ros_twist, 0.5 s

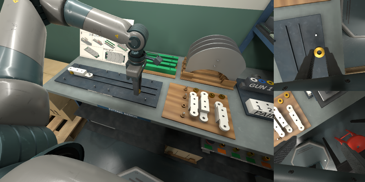R 419 -282 312, 7 -10 -99, -54 -84 4, 128. L 481 202 86, 0 -1 -100, -99 -12 0, 28. Base. Head 26 48. Camera 126 34 512, 61 29 -74, 43 -90 0

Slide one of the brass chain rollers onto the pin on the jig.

right_twist: {linear: {x: 0.000, y: 0.001, z: 0.000}, angular: {x: 0.00, y: 0.00, z: 0.00}}
right_gripper: {position: 0.128}
left_twist: {linear: {x: 0.023, y: 0.235, z: 0.000}, angular: {x: 0.00, y: 0.00, z: 0.00}}
left_gripper: {position: 0.000}
cmd_vel: {linear: {x: 0.000, y: 0.000}, angular: {z: 0.000}}
head: {pan: 0.00, tilt: 0.00}
